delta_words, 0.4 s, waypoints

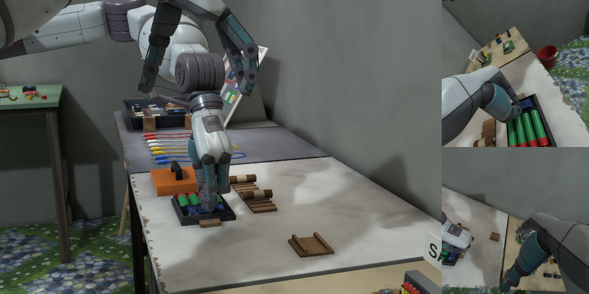R -37 103 730, 0 100 0, 100 0 -3, 119, tips 21 -14 152, 30 130 154, 6 130 155. L -27 354 906, -3 100 4, -37 -4 93, 1, tips 22 -42 153, 24 -72 155, 9 -56 82. Camera 395, 0 27 96, 100 1 0

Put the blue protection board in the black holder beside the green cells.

R right 0t500500500i500500500 L up 1 open 1t500501500i500499500m500500500
